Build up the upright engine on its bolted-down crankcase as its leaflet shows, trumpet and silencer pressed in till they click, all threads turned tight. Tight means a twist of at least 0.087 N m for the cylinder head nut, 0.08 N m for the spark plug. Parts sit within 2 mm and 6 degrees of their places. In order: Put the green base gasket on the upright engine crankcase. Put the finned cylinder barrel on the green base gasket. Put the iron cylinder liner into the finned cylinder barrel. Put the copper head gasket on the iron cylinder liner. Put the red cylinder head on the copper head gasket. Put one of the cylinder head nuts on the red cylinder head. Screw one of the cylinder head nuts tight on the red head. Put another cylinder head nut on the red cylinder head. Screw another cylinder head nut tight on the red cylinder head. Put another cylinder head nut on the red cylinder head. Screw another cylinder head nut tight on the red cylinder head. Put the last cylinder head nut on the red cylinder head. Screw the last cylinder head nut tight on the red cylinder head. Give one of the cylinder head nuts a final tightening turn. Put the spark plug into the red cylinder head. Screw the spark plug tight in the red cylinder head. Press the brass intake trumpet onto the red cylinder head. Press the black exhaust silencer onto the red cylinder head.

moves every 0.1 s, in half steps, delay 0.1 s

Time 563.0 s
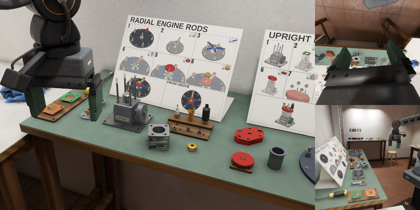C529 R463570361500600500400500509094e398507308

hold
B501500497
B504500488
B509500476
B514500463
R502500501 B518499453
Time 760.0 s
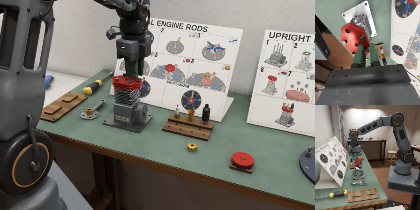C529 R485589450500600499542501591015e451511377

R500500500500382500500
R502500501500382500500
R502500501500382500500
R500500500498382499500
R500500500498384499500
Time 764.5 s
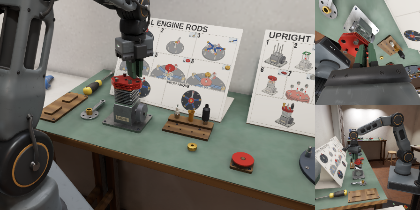C529 R485589450500600499590500543009e451511378

R500500500502610501500
R501500498500570500500
hold
hold
hold
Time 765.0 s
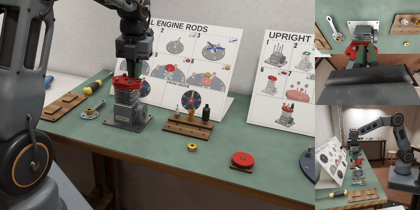C529 R485589450499600500598501481009e451511377

R501500498500500500510
R500500500500500500507
hold
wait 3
R500498500500474500500
R500498500500428500500
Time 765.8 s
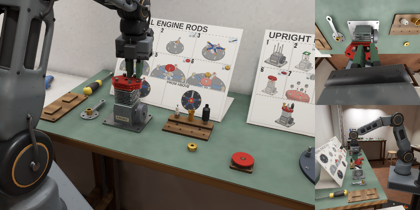C529 R485589450499600500599501483016e451511377

R501500498500394500500
R501500498498384499500
R500500500498382499500
R500500500500382500500
R500500500500382500500
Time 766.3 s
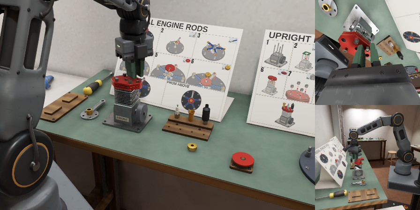C529 R485589450500600499569500572016e451511377

R500500500500382500500
R500500500500382500500
R500500500500382500500
R500500500498384499500
R500500500498384499500
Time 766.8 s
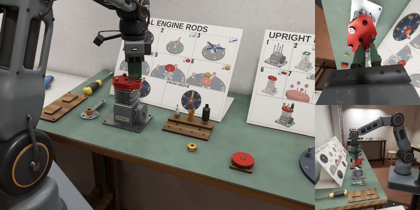C529 R485589450501600500467500595016e451511377

R500500500498382499500
R500498500500382500500
R500498500499382502500
R502500501498382499500
R502502501498382499500
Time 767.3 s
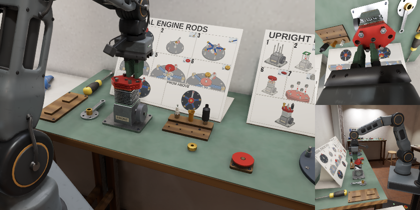C529 R485589450500600500403500526016e451511377

R500500500500382500500
R500500500500382500500
R500500500500382500500
R498500499498382499500
R501500498498384499500
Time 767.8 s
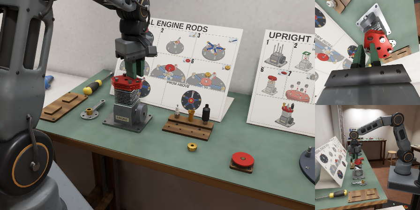C529 R485589451500600501433501426016e451511377

R500500500500382500500
R500500500500382500500
R500498500500410500493
R500498500500456500500
R500500500500488500500
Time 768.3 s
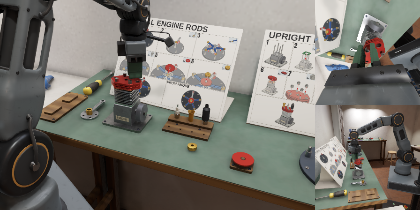C529 R485589450500600501528501404016e451511377

hold
R500500500500500500496
hold
hold
hold
R500500500500528500500
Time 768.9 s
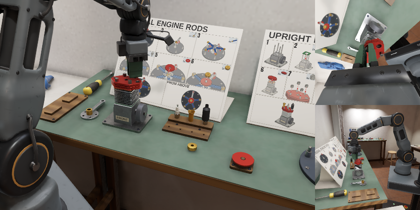C529 R485589450500600501533501406009e451511377

R500500500500574500500
R500502500500604500500
R500502500500614500500
R500502500500618500500
R500500500502618501500
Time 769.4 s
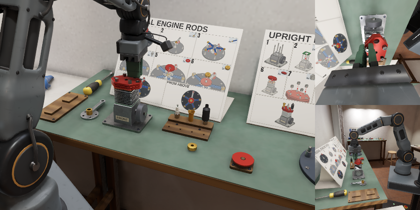C529 R485589450500600500467500406009e451511377

R500500500502618501500
R500500500500616500500
R500502500500616500500
R500502500500618500500
R500502500502618501500
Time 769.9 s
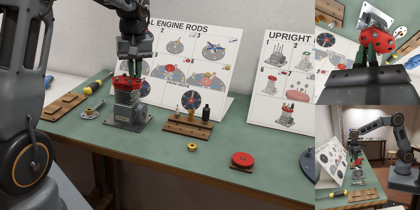C529 R485589450501600500401501485009e451511377

R500500500502618501500
R501500498500618500500
R501500498500618500500
R501500498500616500500
R501500498500618500500
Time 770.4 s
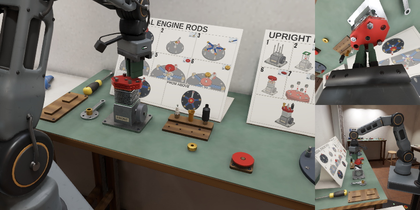C529 R485589450500600500441500581009e451511377

R500502500500618500500
R500502500500618500500
R500502500501618498500
R501500498501616498500
R501500498502616501500
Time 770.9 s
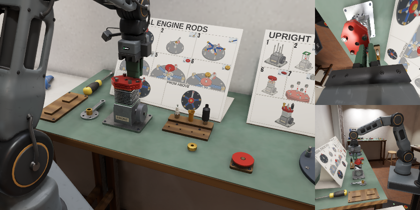C529 R485589450500600499546501589009e451511378

R501500498502618501500
R501500498500618500500
R500502500500618500500
R500500500500590500500
R500500500500544500500
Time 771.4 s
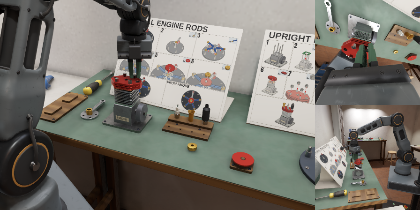C529 R485589450500600500600500492009e451511378

R500500500500512500500
hold
hold
R501500498500500500510
R501500498500500500507
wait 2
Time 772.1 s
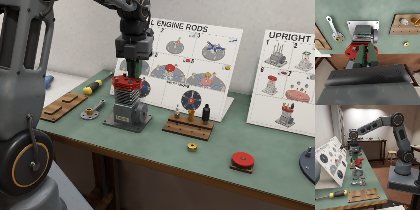C529 R485589450500600500598500481009e451511377

hold
R500500500
R499500502500474500500
R500500500500428500500
R500500500500394500500
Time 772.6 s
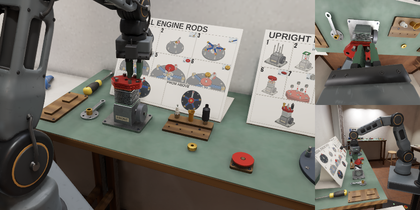C529 R485589450500600500600500505016e451511377

R500500500500384500500
R500500500500382500500
R500500500498384499500
R500500500498384499500
R500500500500382500500
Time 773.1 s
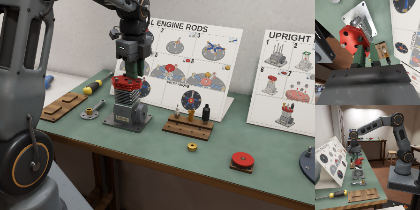C529 R485590450500600499552500586016e451511377

R500500500500382500500
R501500498500382500500
R500500500498382499500
R502500501498382499500
R500500500500382500500
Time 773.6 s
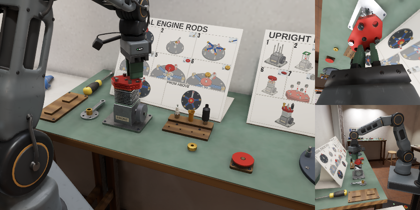C529 R485590450501600500448501585016e451511377

R500500500499382502500
R500498500498382499500
R500500500498384499500
R500500500500384500500
R500500500500382500500
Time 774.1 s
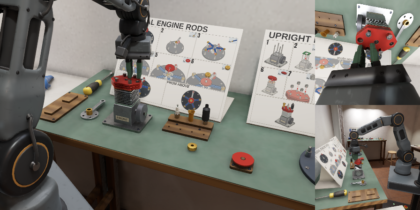C529 R485590450501600500400501493016e451511377

R500500500500382500500
R500500500498382499500
R500500500498384499500
R500500500500382500500
R500498500500382500500
